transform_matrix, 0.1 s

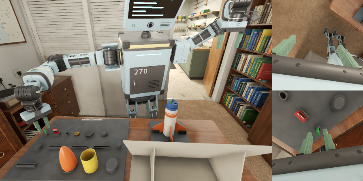R 311 -644 60, 1 -1 -100, 72 -70 1, 28. L 317 392 421, 0 0 -100, 0 -100 0, 110. Base. Camera 910 -275 521, -87 20 -45, 23 97 -2
right matrix: 0.698 0.716 0.006 0.311 0.716 -0.698 -0.009 -0.644 -0.002 0.010 -1.000 0.060; gripper: 0.028
left matrix: 1.000 0.000 0.000 0.317 0.000 -1.000 0.000 0.392 0.000 0.000 -1.000 0.421; gripper: 0.110
base: 0.000 0.000 0.000

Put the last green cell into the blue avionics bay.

right matrix: 0.698 0.716 0.009 0.311 0.716 -0.698 -0.009 -0.644 -0.001 0.013 -1.000 0.054
left matrix: 1.000 0.000 0.000 0.316 0.000 -1.000 0.000 0.392 0.000 0.000 -1.000 0.421
